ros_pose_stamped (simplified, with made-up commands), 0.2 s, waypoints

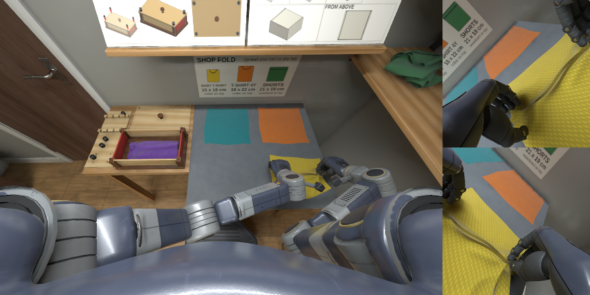R 360 -451 41, 0 0 -100, 99 14 0, 0, tips 14 44 124, 23 53 125, 1 50 127, -13 47 121, -28 49 110. L 356 -263 25, 3 0 -100, -98 17 -3, 38, tips 15 -20 125, 21 -73 125, 4 -73 125, -12 -74 122, -28 -76 109. Base. Head 0 60. Camera 99 -2 724, 50 0 -87, 0 -100 0
right_pose: {position: {x: 0.3605, y: -0.4513, z: 0.0405}, orientation: {x: -0.656, y: -0.755, z: -0.001, w: 0.002}}
right_gripper: {position: 0.0000}
right_thumb: {thumb_x: 0.0141, thumb_y: 0.0438, thumb_z: 0.1236}
right_index: {index_x: 0.0233, index_y: 0.0530, index_z: 0.1250}
right_middle: {middle_x: 0.0013, middle_y: 0.0503, middle_z: 0.1266}
right_ring: {ring_x: -0.0126, ring_y: 0.0468, ring_z: 0.1212}
right_little: {little_x: -0.0280, little_y: 0.0489, little_z: 0.1096}
left_pose: {position: {x: 0.3555, y: -0.2625, z: 0.0249}, orientation: {x: -0.643, y: 0.766, z: -0.008, w: 0.011}}
left_gripper: {position: 0.0381}
left_thumb: {thumb_x: 0.0146, thumb_y: -0.0201, thumb_z: 0.1245}
left_index: {index_x: 0.0214, index_y: -0.0732, index_z: 0.1252}
left_middle: {middle_x: 0.0043, middle_y: -0.0730, middle_z: 0.1251}
left_ring: {ring_x: -0.0124, ring_y: -0.0738, ring_z: 0.1217}
left_little: {little_x: -0.0279, little_y: -0.0757, little_z: 0.1090}
base: {forward: 0.0000, left: 0.0000, turn_left: 0.000}
head: {pan: 0.001, tilt: 1.048}

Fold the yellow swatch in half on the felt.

right_pose: {position: {x: 0.3611, y: -0.4510, z: 0.0410}, orientation: {x: -0.652, y: -0.759, z: 0.001, w: 0.000}}
right_thumb: {thumb_x: 0.0195, thumb_y: 0.0769, thumb_z: 0.1054}
right_index: {index_x: 0.0199, index_y: 0.0358, index_z: 0.1163}
right_middle: {middle_x: 0.0047, middle_y: 0.0386, middle_z: 0.1200}
right_ring: {ring_x: -0.0126, ring_y: 0.0472, ring_z: 0.1216}
right_little: {little_x: -0.0279, little_y: 0.0497, little_z: 0.1096}
left_pose: {position: {x: 0.3549, y: -0.2623, z: 0.0130}, orientation: {x: -0.643, y: 0.766, z: -0.009, w: 0.011}}
left_gripper: {position: 0.0376}
left_thumb: {thumb_x: 0.0149, thumb_y: -0.0201, thumb_z: 0.1247}
left_index: {index_x: 0.0213, index_y: -0.0731, index_z: 0.1252}
left_middle: {middle_x: 0.0043, middle_y: -0.0731, middle_z: 0.1251}
left_ring: {ring_x: -0.0124, ring_y: -0.0740, ring_z: 0.1218}
left_little: {little_x: -0.0276, little_y: -0.0751, little_z: 0.1091}
base: {forward: 0.0001, left: -0.0002, turn_left: 0.000}
